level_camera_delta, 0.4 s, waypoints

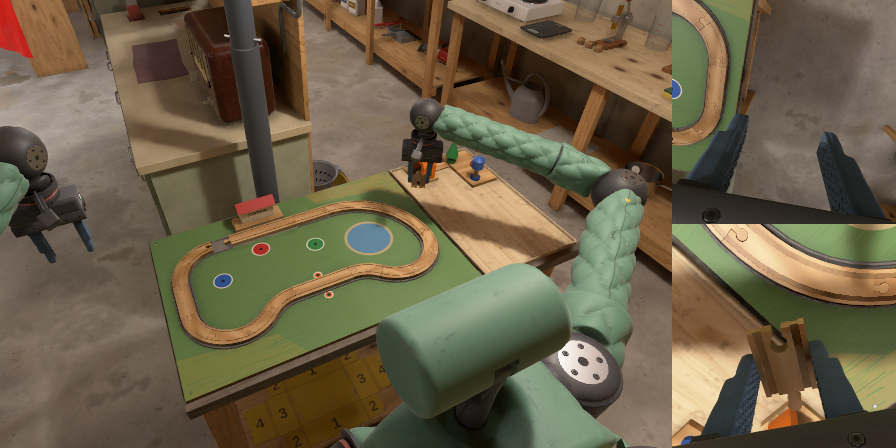R 229 828 1085, 0 100 0, -99 0 13, 39. L -501 601 587, 0 100 0, -91 0 -42, 54. Base. Camera 965, -1 68 73, 100 2 0

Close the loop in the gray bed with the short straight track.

R376501468500448500486 L500500500500500500500 B500500500
